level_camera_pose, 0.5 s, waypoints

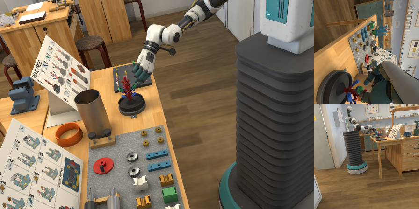R -198 677 1063, -70 71 -10, 14 0 -99, 4, tips 15 34 124, 15 62 125, 7 43 75, -10 40 66, -21 39 59. Base. Camera 1657, -10 60 79, 99 16 0
R450669516430571490514500401004t500500500i500500500m500500500r500500500l500500500 B500500500

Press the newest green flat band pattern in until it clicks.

R449670516430571490514500401000t500507500i501494500 B501500500
